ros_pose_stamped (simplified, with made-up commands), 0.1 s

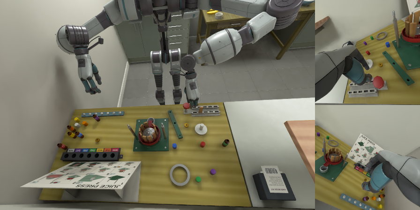R 539 -351 360, 3 0 -100, 100 0 3, 41, tips 21 27 153, 34 89 154, 9 88 155. L 540 154 145, 1 0 -100, -96 -28 -1, 7, tips 21 -38 153, 24 -78 155, 9 -54 93. Base. Camera 1045 54 899, -55 -12 -82, -2 99 -13
right_pose: {position: {x: 0.5393, y: -0.3508, z: 0.3602}, orientation: {x: 0.707, y: 0.707, z: 0.011, w: 0.008}}
right_gripper: {position: 0.0407}
right_thumb: {thumb_x: 0.0211, thumb_y: 0.0275, thumb_z: 0.1533}
right_index: {index_x: 0.0335, index_y: 0.0887, index_z: 0.1545}
right_middle: {middle_x: 0.0092, middle_y: 0.0884, middle_z: 0.1547}
left_pose: {position: {x: 0.5397, y: 0.1543, z: 0.1452}, orientation: {x: -0.799, y: 0.601, z: -0.005, w: 0.002}}
left_gripper: {position: 0.0072}
left_thumb: {thumb_x: 0.0212, thumb_y: -0.0382, thumb_z: 0.1531}
left_index: {index_x: 0.0237, index_y: -0.0777, index_z: 0.1547}
left_middle: {middle_x: 0.0088, middle_y: -0.0540, middle_z: 0.0930}
base: {forward: 0.0000, left: 0.0000, turn_left: 0.000}

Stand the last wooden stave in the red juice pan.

right_pose: {position: {x: 0.5390, y: -0.3512, z: 0.3595}, orientation: {x: 0.707, y: 0.707, z: 0.009, w: 0.008}}
right_gripper: {position: 0.0406}
right_thumb: {thumb_x: 0.0209, thumb_y: 0.0277, thumb_z: 0.1533}
right_index: {index_x: 0.0334, index_y: 0.0885, index_z: 0.1548}
right_middle: {middle_x: 0.0091, middle_y: 0.0886, middle_z: 0.1548}
left_pose: {position: {x: 0.5333, y: 0.2006, z: 0.1352}, orientation: {x: -0.795, y: 0.607, z: -0.002, w: 0.000}}
left_gripper: {position: 0.0075}
left_thumb: {thumb_x: 0.0213, thumb_y: -0.0379, thumb_z: 0.1532}
left_index: {index_x: 0.0236, index_y: -0.0777, index_z: 0.1547}
left_middle: {middle_x: 0.0088, middle_y: -0.0540, middle_z: 0.0931}
base: {forward: -0.0001, left: -0.0001, turn_left: 0.000}
